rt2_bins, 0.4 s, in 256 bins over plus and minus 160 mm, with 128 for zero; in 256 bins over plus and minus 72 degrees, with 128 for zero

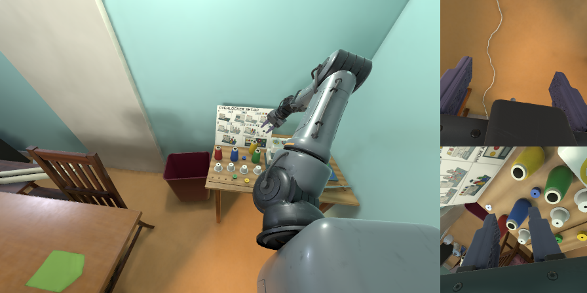R -61 -821 258, 40 -19 -90, -66 62 -43, 35. L 463 -7 9, 0 0 -100, 0 -100 0, 94. Base. Head -86 44. Camera 166 -82 799, 5 -72 -69, -100 -7 0

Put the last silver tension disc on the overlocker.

0 199 114 112 113 125 147 159 128 128 128 128 128 128 0 128 128 128 128 128
